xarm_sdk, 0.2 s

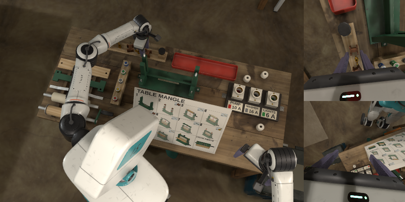R 393 -310 1150, 0 0 -100, 0 100 0, 128. L 573 429 819, 1 -2 -100, -91 -42 0, 44. Base. Camera 94 -146 2214, 21 24 -95, 70 -71 -3
right.set_servo_cartesian([393.1, -309.6, 1150.1, 180.0, 0.0, 180.0])
right.set_gripper_position(850)
left.set_servo_cartesian([572.9, 428.6, 819.1, -179.9, -1.0, -65.2])
left.set_gripper_position(295)
base.move(0.0, 0.0, 0.0)

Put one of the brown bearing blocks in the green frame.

left.set_servo_cartesian([572.2, 428.8, 819.1, -179.8, -1.1, -65.3])
base.move(0.0, -0.1, 0.0)
